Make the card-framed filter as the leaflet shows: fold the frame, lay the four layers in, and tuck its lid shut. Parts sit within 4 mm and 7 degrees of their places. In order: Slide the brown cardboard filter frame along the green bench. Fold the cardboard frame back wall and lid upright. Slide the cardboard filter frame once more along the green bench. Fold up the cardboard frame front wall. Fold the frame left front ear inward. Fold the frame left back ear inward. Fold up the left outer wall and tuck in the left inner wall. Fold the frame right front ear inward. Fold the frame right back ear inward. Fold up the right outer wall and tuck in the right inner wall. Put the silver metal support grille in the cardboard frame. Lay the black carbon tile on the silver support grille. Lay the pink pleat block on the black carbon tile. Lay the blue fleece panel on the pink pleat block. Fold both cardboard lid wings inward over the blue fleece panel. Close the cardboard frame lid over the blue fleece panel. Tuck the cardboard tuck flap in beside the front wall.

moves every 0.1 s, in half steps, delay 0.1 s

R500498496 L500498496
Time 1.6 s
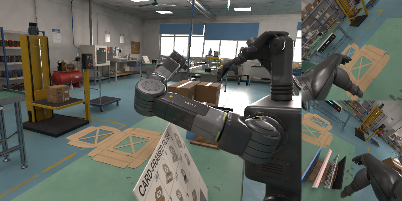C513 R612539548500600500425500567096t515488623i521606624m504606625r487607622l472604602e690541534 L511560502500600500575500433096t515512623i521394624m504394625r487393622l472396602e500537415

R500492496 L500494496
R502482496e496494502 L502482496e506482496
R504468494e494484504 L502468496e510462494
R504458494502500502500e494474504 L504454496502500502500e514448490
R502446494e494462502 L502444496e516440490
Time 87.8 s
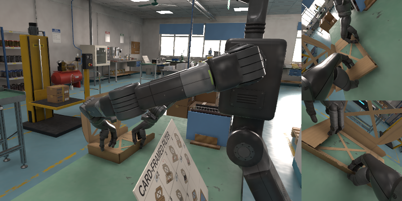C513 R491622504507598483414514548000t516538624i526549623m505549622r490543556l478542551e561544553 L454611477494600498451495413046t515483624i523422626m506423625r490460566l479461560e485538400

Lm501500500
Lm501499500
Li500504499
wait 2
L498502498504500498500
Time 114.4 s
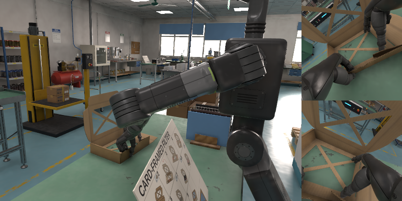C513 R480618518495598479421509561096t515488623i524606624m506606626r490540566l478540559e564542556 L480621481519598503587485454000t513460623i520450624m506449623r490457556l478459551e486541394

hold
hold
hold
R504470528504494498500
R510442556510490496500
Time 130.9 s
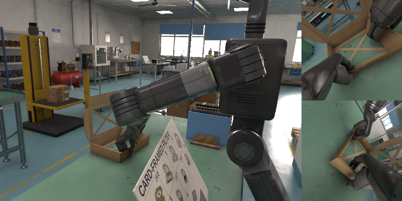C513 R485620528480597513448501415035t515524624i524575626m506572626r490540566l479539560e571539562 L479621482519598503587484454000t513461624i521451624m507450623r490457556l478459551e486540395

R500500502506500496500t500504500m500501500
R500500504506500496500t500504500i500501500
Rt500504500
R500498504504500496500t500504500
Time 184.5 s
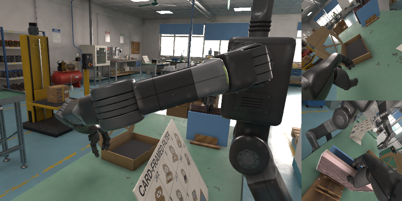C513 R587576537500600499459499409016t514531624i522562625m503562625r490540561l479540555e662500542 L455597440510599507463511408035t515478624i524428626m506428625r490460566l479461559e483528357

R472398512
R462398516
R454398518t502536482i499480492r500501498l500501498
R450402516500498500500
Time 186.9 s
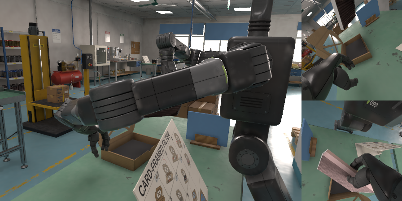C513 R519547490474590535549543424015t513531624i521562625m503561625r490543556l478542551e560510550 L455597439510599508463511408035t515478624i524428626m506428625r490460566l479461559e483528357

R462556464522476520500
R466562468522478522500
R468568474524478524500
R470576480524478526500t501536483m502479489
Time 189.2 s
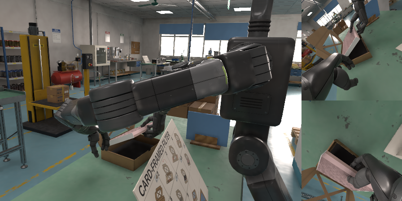C513 R497589481424547545540588475015t512531624i521561625m503561625r490543556l478542551e544527533 L455597439510599508463511408035t515478624i524428626m506428625r490460566l479461559e483528357

R500518504502502502500
R496536508
R496546510502502500500
R494540508
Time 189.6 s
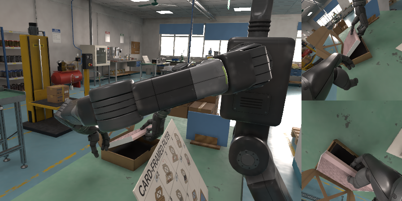C513 R496595482425547547540589476015t512531624i521561625m503561625r490543556l478542551e545530532 L455597439510599508463511408035t515478624i524428626m506428625r490460566l479461559e483528357

R496536506
R496530504t501528489i500486495m502482491
R500518502t500510498i500495499m501494498
Rt500499500i499501500m499500500
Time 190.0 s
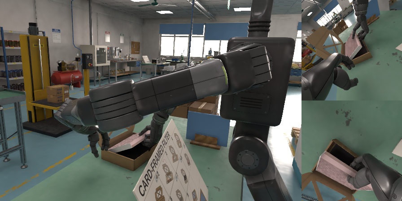C513 R495601483425547547540588476016t512530624i522561625m506561625r490543556l478542551e545533531 L455597439510599508463511408035t515478624i524428626m506428625r490460566l479461559e483528357

Ri499502500m497501500
R502498502t500500499i499502500m499502500
Rt500499500i500502500m499502500
R502498502t500495500i500506500m500506500r500499501l500499501
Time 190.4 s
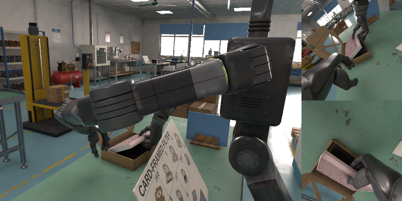C513 R495602483425547547540588476021t513528624i521564625m503564626r490543556l478542551e545533531 L455597439510599508463511408035t515478624i524428626m506428625r490460566l479461559e483528357

Rt501492500i501510500m501510499r500500503
Rt502494500i502508500m502507500r500498505l500499504
Ri502505500m502503500r500499503
R504496500t501500500m502500500r500497504l501499506
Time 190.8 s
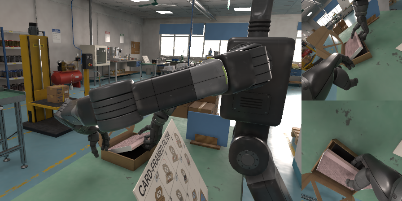C513 R495602483425547547540588476038t514521624i523574625m505573625r490541561l478540554e545533531 L455597439510599508463511408035t515478624i524428626m506428625r490460566l479461559e483528357

R510490496496500494500i501500500r500498504
R516482492490500486500i500498500l501499504
R520476490488502480500t501500500i500498500r500500502
R522476488488502480500m501499500
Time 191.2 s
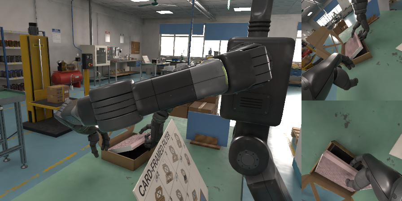C513 R497599482429554545546584472037t514521624i524573625m506573625r490539565l479539559e545532532 L455597439510599508463511408035t515478624i524428626m506428625r490460566l479461559e483528357

R526476486488500480500r500501501
R530474484486500480500t500502500i500498500m500497500r500501501
R538468486486504482500t500504500i500499500m499498500
R546462492486510482500t501514497i499494499m499494498r500500499l500500498
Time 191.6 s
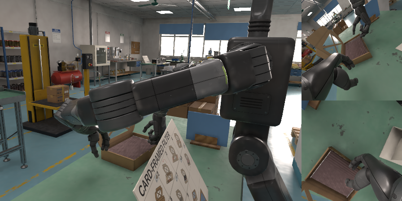C513 R502596479436566540556575465034t515522624i524571625m507571625r490540566l479539560e546530533 L455597439510599508463511408035t515478624i524428626m506428625r490460566l479461559e483528357

R552456506484520482500t500501500i501500500m500499500r500500501l501500500
R554450518482528482500t501508498i500495499m500495499r500500499l500500499
R554448524480532480500t499495502i500500501m500501501r500500501l500500501
R556448526480532480500t500502500i500498500m500499500r500500499
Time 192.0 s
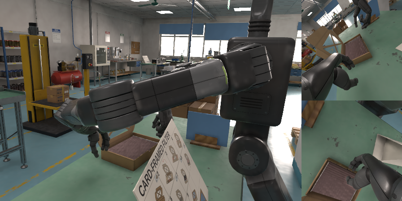C513 R513586481453579540558562447022t516530623i523567625m506566625r490540565l479539559e551527541 L455597439510599508463511408035t515478624i524428626m506428625r490460566l479461559e483528357

R556452528480532482500t499495501i500502501m500502501r500500501
R558454532480534484500i500501500
R560460534480534486500
R562464536480536488500m500501500
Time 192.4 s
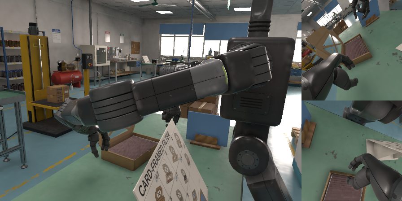C513 R525578486471588537550547427028t515525624i523569625m506568625r490540566l479539560e563525550 L455597439510599508463511408035t515478624i524428626m506428625r490460566l479461559e483528357

R566470540480536490500e588482550
R568472542482536492500e598480548
R570476544482538494500
R572480546482538496500
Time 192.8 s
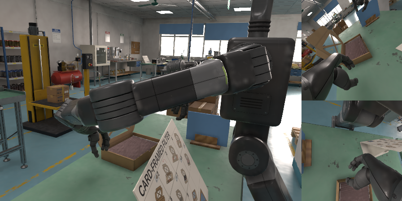C513 R536573493483593532536536414029t515525624i523569625m506569625r490540566l479539560e576522558 L455597439510599508463511408035t515478624i524428626m506428625r490460566l479461559e483529357

R574486550482538498500
R574486550482538498500
R574484550482538498500
R574484548484538498500
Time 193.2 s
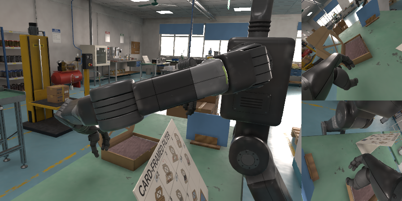C513 R550571502491597523512524404029t515525624i523569625m506569625r490540566l479539560e603519564 L455597440510599508463511408035t515478624i524428626m506428625r490460566l479461559e483528357

R574486548484538498500
R574486548482540498500
R576484550482540498500
R574486548484538500500
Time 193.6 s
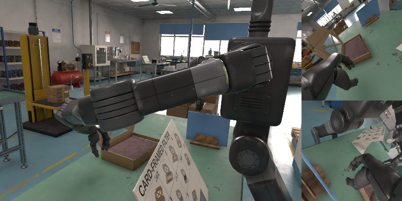C513 R567568513497599511483511402029t515525624i523569625m506569625r490540566l479539560e640508557 L455597440510599508463511408035t515478624i524428626m506428625r490460566l479461559e483529357

R572490546484536498500
R566500544484534498500e594462430
R550528534488526498500
R532554522492518498500
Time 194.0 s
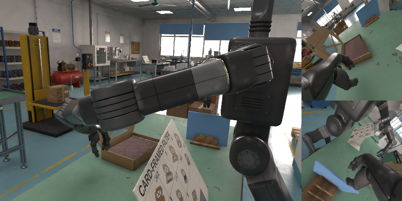C513 R579568521499600501461501408029t515525624i523569625m506569625r490540566l479539560e659499544 L456597439510599508463511408035t515478624i524428626m506428625r490460566l479461559e483528357

R516548510
hold
hold
hold
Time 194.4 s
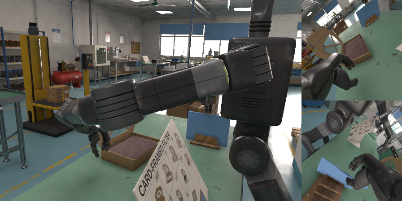C513 R581575523500600500458500409029t515525624i523569625m506569625r490540566l479539560e660499544 L455597440510599507463511408035t515478624i524428626m506428625r490460566l479461559e483529357

hold
hold
hold
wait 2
R496500496
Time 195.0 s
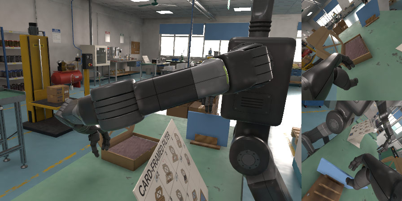C513 R582575522500600500458500409029t515525624i523569625m506569625r490540566l479539560e659499544 L455597440510599507463511408035t515478624i524428626m506428625r490460566l479461559e483528357

hold
hold
hold
R498518500
R498538500
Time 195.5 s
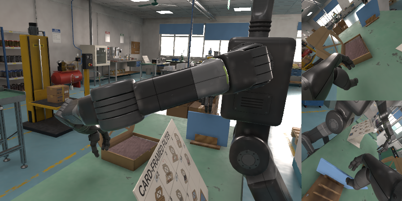C513 R581575522500600500458500409029t515525624i523569625m506569625r490540566l479539560e659499545 L455597440510599507463511408035t515478624i524428626m506428625r490460566l479461559e483528357

R498552500500500502500
R500548502
R500530502
R500512500
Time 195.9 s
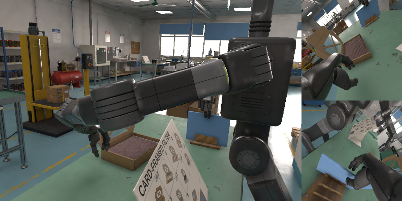C513 R581584522500600500459500409029t515525624i523569625m506569625r490540566l479539560e655500548 L455597440510599507463511408035t515478624i524428626m506428625r490460566l479461559e483528357

R500500498
Rt500502500i500498500m500497500
Rt500505500i500496500m500495500
Ri500496500m500495500
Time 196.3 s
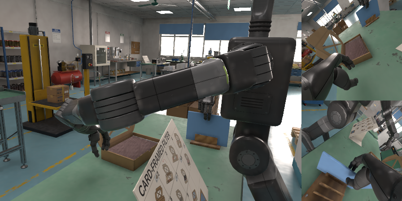C513 R581585522499600500458500409028t515525624i523568625m506568625r490540566l479539560e655500548 L455597440510599507463511408035t515478624i524428626m506428625r490460566l479461559e483528357

Rt500504500i500495500m500495500
Rt500504500i500495500m500495500
Ri500495500m500495500
Rt500504500i500495500m500495500
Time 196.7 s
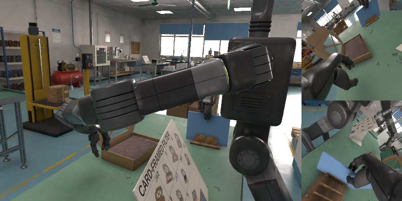C513 R581585522499600500458500409016t515531624i524562625m506562625r490540566l479539560e655500548 L455597440510599507463511408035t515478624i524428626m506428625r490460566l479461559e483528357

Rt500504500i500495500m500495500
Rt500504500i500495500m500495500
Rt500504500i500495500m500495500
Rt500499500i500495500m500499500
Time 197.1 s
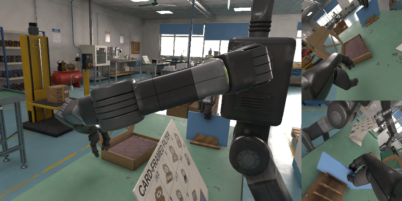C513 R581585522499600500458500409005t515535624i524556626m506555626r490540566l479539560e655500548 L455597440510599507463511408035t515478624i524428626m506428625r490460566l479461559e483528357

Rt500503499i500499499m500498499
Rt501509497i499498498m500496497r500500498l500500499
Rt501515496i499497498m500494497r500500497l501500497
R500494498t501514495i499495498r500500497
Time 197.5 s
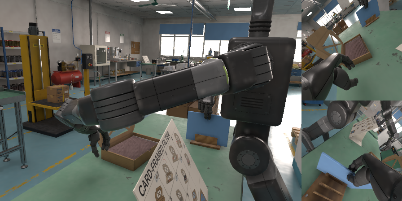C513 R581585522499600500458500409003t515536624i524555625m507554625r490540565l478539559e655500548 L455597440510599507463511408035t515478624i524428626m506428625r490460566l479461559e483528357

R500464498i499494498m499494497r500500497l501501497
R498432500t501512496m499493497r500500497l501501497
R492408502r500500497
R484402504r500500497l500500498
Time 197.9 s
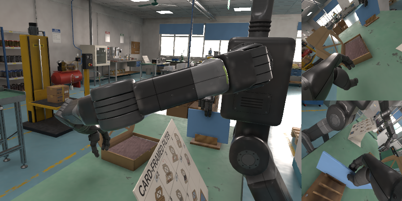C513 R581577523499600500458500409002t515537624i524554625m506554625r490540561l479540555e659499545 L455597440510599507463511408035t515478624i524428626m506428625r490460566l479461559e483528357

R472398510e502514500
R462396516r500501497l500500498
R454394520
R450394518500498498500
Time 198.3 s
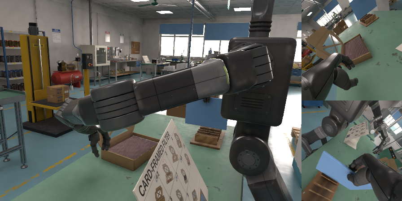C513 R575557525499600500458500409002t515537624i524554625m507554625r490540558l479540553e657501546 L456597439510599508463511408035t515478624i524428626m506428625r490460566l479461559e483529357

R446406508502494500500r500501499l500501499
R442420498504488500500
R440440484508482500500
R436458472510476500500r499501499l500501499
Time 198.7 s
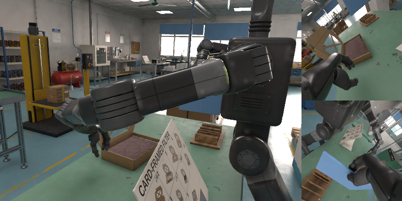C513 R566542527499600501462501408002t515537624i524554625m507554625r490541557l479541552e648504553 L455597440510599507463511408035t515478624i524428626m506428625r490460566l479461559e483529357

R434478458512470500500
R432492448514466502500
R434502440516464502500
R434506438516462502500e360510518
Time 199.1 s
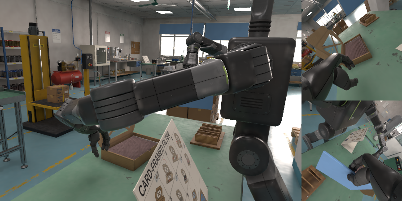C513 R552537519498599510483510402002t515537624i524554625m507554625r490542556l478542551e619510564 L455597440510599507463511408035t515478624i524428626m506428625r490460566l479461559e483529357

R436510438516460502500
R438508440516460502500
R442510440516460502500
R444510442516462502500
